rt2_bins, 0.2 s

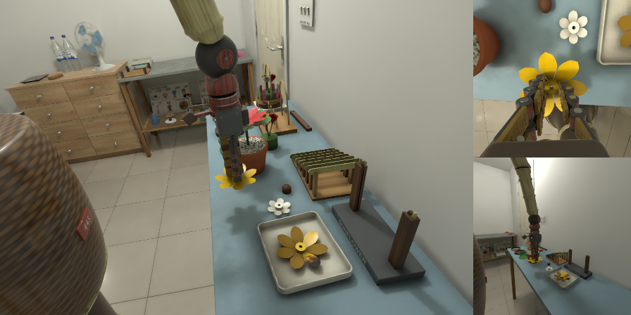R 507 136 115, 1 0 -100, 0 -100 0, 20. Camera 440 -386 489, 12 84 -54, 97 -22 -12

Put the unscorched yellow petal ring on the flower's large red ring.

0 130 132 164 128 128 128 228
